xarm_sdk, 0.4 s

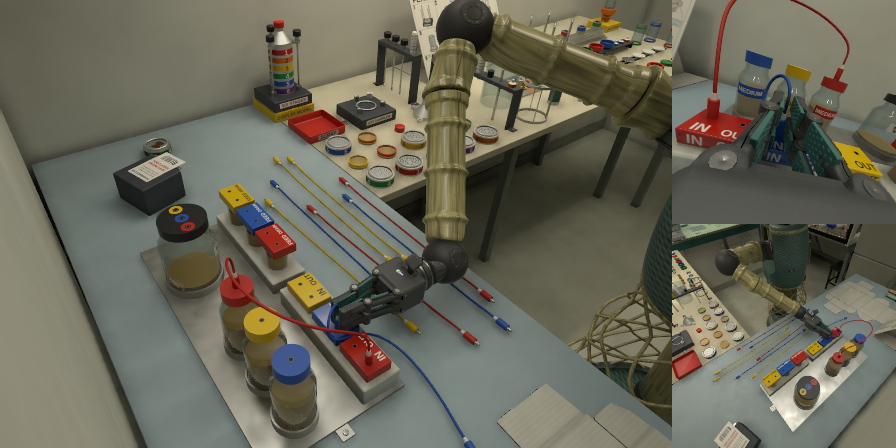R 841 67 97, 89 47 1, 47 -89 1, 11. Camera 929 621 737, -10 -77 -63, -99 12 1
arm.set_servo_cartesian([841.4, 66.5, 97.2, 34.1, -89.2, 173.6])
arm.set_gripper_position(84)

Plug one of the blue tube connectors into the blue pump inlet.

arm.set_servo_cartesian([841.5, 66.0, 97.0, 25.4, -88.9, 182.4])
arm.set_gripper_position(198)
